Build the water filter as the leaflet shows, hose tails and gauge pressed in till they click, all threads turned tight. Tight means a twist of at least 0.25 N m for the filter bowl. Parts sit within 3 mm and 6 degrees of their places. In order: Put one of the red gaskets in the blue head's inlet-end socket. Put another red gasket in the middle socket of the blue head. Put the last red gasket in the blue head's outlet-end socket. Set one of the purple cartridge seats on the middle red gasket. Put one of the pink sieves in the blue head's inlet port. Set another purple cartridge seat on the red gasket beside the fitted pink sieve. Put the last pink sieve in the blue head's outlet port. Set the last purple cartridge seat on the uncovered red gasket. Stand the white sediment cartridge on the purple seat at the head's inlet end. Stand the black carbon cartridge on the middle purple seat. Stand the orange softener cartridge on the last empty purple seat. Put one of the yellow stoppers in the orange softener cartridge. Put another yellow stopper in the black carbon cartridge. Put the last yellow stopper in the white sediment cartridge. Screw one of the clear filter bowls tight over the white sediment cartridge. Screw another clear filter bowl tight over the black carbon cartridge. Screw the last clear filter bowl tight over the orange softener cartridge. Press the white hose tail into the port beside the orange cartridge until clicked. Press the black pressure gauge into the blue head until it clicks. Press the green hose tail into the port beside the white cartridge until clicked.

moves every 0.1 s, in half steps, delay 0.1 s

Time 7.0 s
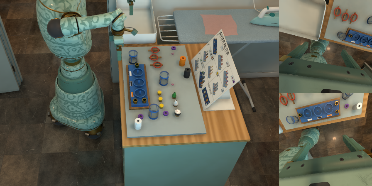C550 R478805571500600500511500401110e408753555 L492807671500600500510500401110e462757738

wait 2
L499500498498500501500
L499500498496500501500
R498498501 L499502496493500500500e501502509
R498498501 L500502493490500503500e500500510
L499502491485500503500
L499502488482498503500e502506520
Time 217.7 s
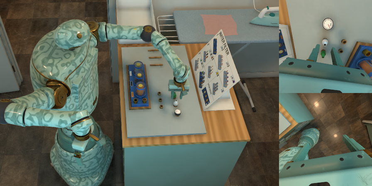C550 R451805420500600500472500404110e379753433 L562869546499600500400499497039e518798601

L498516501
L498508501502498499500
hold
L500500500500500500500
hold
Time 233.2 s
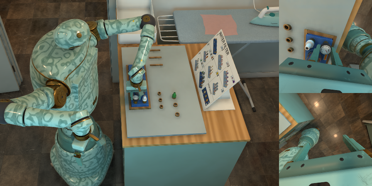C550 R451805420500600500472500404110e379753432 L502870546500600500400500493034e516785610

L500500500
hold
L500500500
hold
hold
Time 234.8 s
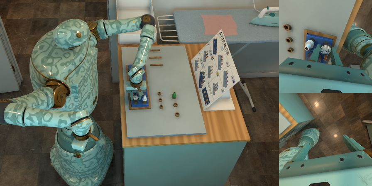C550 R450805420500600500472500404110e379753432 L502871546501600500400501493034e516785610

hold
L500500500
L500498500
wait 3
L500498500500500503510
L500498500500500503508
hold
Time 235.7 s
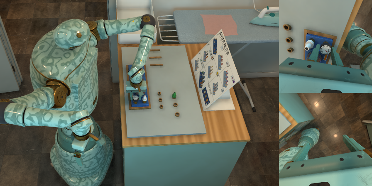C550 R451805420500600500472500404110e379753432 L503870546500600500400500493044e516785610

hold
hold
hold
L498478501
L500456500500500500496
L510436503
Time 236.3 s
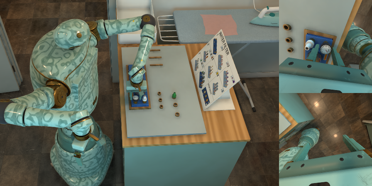C550 R451805420500600500472500404110e379753432 L502868546499600500400499493042e516782611

L522428507
L545440512
L567462519
L589492525
L607510530500500497500
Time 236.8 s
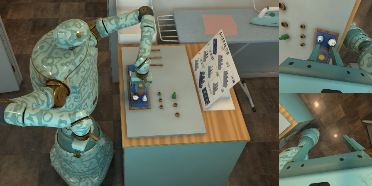C550 R450805420500600500472500404110e379753432 L514854549499600500400499493038e513777619

L616520533
L619522533
L620524535
L616524533
L600526527
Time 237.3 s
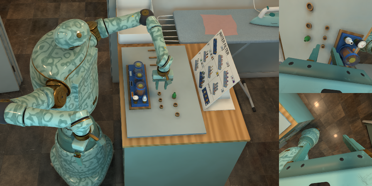C550 R451805420500600500472500404110e379753432 L545859557500600500400500493038e515788620

L578530521
L552540515
L527546508
L512538504
L503524500
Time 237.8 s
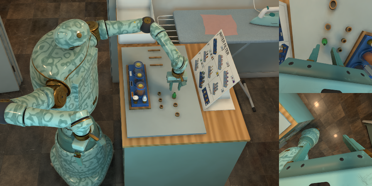C550 R451805420500600500472500404110e379753432 L560868561500600500400500493038e517796616

L499512498
L499506498
L500502500500502500500
hold
hold
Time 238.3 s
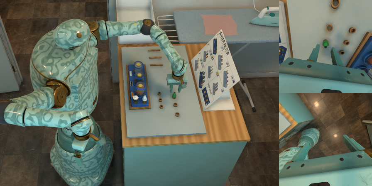C550 R451805420500600500472500404110e379753432 L560871561500600500400500494038e517797616

hold
hold
L498512501
L499526498
L499536498e501514492
L500536500
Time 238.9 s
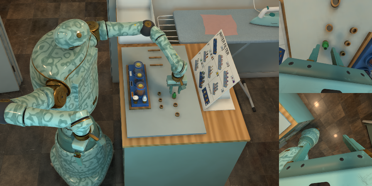C550 R451805420500600500472500404110e379753432 L560876560500600500400500494038e517800615

L500530503
L498524501
L498516501
L500506500
L500502500
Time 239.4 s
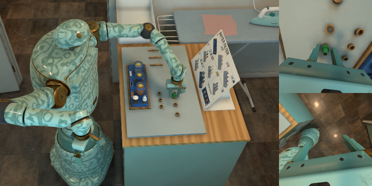C550 R451805420500600500472500404110e379753432 L560881561500600500400500494038e517803614

hold
hold
L498498501500500500475
hold
hold
L500500500
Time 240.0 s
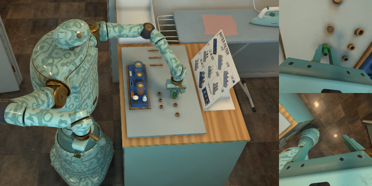C550 R451805420500600500472500404110e379753432 L560882561500600500400500494023e517803614

hold
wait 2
L498478501
L495458503
L484448516
L467452533
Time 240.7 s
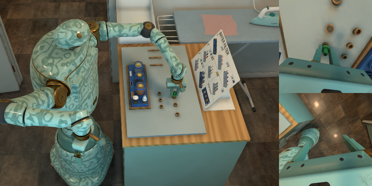C550 R451805420500600500472500404110e379753432 L560876561501600500400501494023e517799617

L446454555
L428456575
L416456586e454460608
L411456590
L411456590
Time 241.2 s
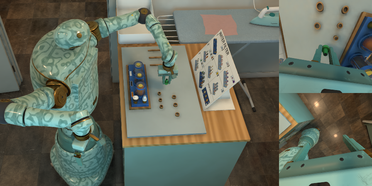C550 R451805420500600500472500404110e379753432 L543864578502600499400502494023e507789643

L411458590
L411456590500498503500
L411456590
L414458586
L416464582
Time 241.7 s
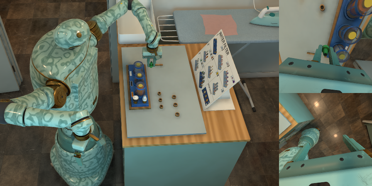C550 R451805420500600500472500404110e379753432 L521853602501600499400501493023e484791669

L428484571
L443508558
L460540541
L474566526
L488572514
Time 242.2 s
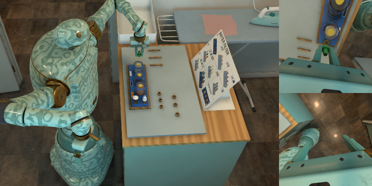C550 R450805420500600500472500404110e379753432 L506855617501600499400501493023e466801679

L495564506
L498544501500502500500
L500526500
L500512500
hold
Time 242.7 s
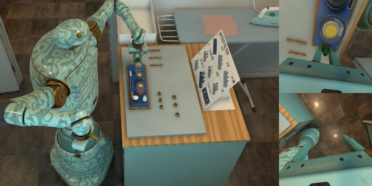C550 R451805420500600500472500404110e379753432 L505868618500600500400500494023e466802679

hold
L500500500
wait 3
L500502500
L500506500
L500510500
L500512500
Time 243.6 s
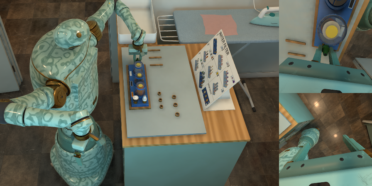C550 R451805420500600500472500404110e379753432 L505869618500600499400500494023e467802679

L500512500
L499510498
L500510500
L500510500
L500512500
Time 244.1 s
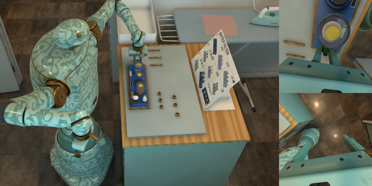C550 R451805420500600500472500404110e379753432 L505872618500600500400500494023e467802678

L500500500
hold
hold
hold
hold
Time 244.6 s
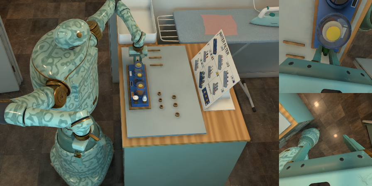C550 R451805420500600500472500404110e379753432 L506872618500600499400500494023e467802678

hold
L500506500
L500512500
L498518501
L498524501
hold
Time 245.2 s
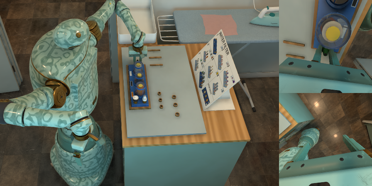C550 R450805420500600500472500404110e379753432 L505873618501600500400501494023e468802678

hold
L497514500
L497506500
L499504498
hold
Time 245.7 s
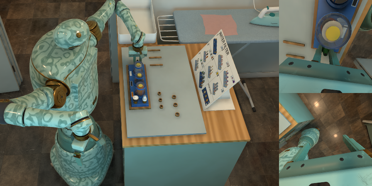C550 R451805420500600500472500404110e379753432 L505873618501600500400501494023e467802678

hold
hold
L499500498
L499498498
hold
hold
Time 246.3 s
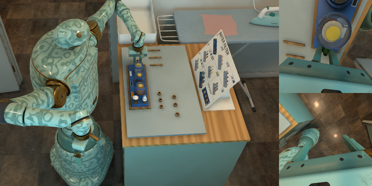C550 R451805420500600500472500404110e379753432 L505873618501600500400501494023e467802678

hold
L499496498498498501510
L499496498498498501509
hold
hold
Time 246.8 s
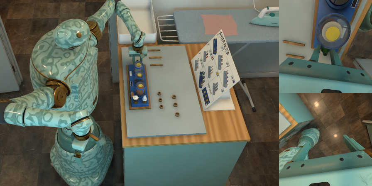C550 R450805420500600500472500404110e379753432 L505872618501600499400501493032e467802678

hold
hold
L500484500
L500464500
L497438500
L493422500500500500540
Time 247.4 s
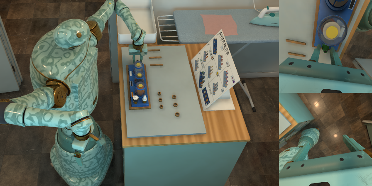C550 R451805420500600500472500404110e379753432 L505865618501600499400501493032e466802679

L482420498500502500540
L469430498501500502540
L466450497501500502538
L476476497
L490494500
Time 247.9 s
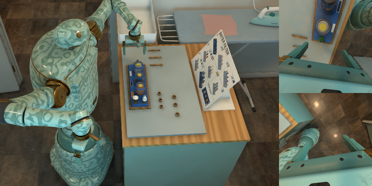C550 R450805420500600500472500404110e379753432 L499850618501600499400501494110e462802680

hold
hold
hold
hold
hold
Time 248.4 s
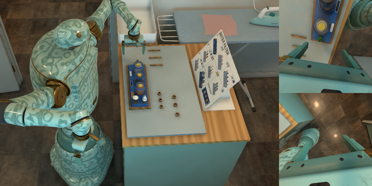C550 R450805420500600500472500404110e379753432 L499850618500600499400500494110e462802680

hold
hold
hold
hold
hold
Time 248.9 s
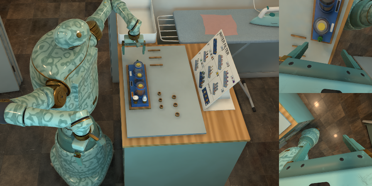C550 R451805420500600500472500404110e379753432 L499850618500600500400500494110e462802680

done
